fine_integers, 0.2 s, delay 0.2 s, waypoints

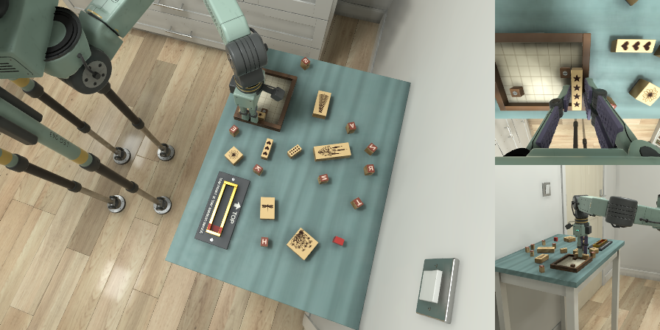R 628 -52 43, 0 0 -100, -33 -94 0, 23. Base. Camera 656 -459 832, -5 30 -95, 100 -1 -6
62812,-5243,4280,30943,-5287,27,2320,0,0,0

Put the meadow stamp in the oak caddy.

62869,-5257,6211,30933,-5296,39,2321,-55,45,1
